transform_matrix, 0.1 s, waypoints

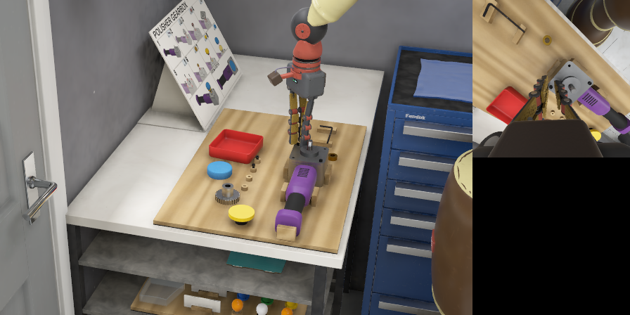R 529 -124 96, 0 0 -100, -62 78 0, 14. Base. Camera 385 1549 943, 15 -87 -48, -98 -19 2
matrix: -0.784 -0.621 -0.002 0.529 -0.621 0.784 -0.002 -0.124 0.003 -0.001 -1.000 0.096; gripper: 0.014
base: 0.000 0.000 0.000

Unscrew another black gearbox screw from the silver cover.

matrix: -0.785 -0.620 -0.004 0.529 -0.620 0.785 -0.002 -0.125 0.004 0.001 -1.000 0.095; gripper: 0.000
